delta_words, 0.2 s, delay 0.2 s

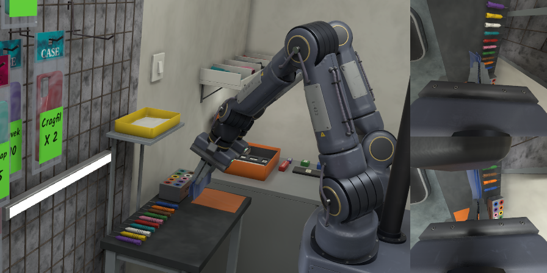R 72 544 1551, -40 91 9, -85 -41 32, 2. L 33 544 1447, -36 91 20, -85 -41 33, 3. Base. Camera 713, 3 28 96, 99 -10 0

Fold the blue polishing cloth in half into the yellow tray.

R left 12 up 51 near 29 tipaway 3 tipleft 7 open 1 L left 12 up 50 near 29 tipaway 2 ccw 1 tipleft 7 open 1 B500500500
